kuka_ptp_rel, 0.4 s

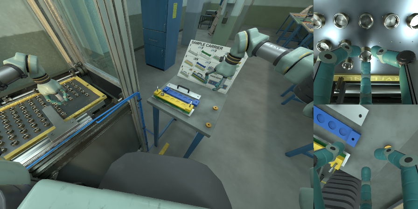R joints 100 32 -97 60 -110 104 -65, 640 -246 160, 6 13 -99, -48 -86 -14, 48, tips 0 -47 147, 21 12 146, -21 13 146. L joints 97 71 -102 62 -119 105 -40, 460 628 81, 0 0 -100, 100 3 0, 20, tips 0 18 146, 16 -9 146, -16 -9 146. Torso joints 398. Base. Head 8 47. Camera 105 13 532, 67 9 -73, 14 -99 0

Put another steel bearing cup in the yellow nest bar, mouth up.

R: GRIP(48.0)
L: PTP_REL {A1 0.10, A2 -0.08, A3 0.01, A4 -0.09, A5 -0.09, A6 0.16, A7 -0.09}
L: GRIP(5.6)
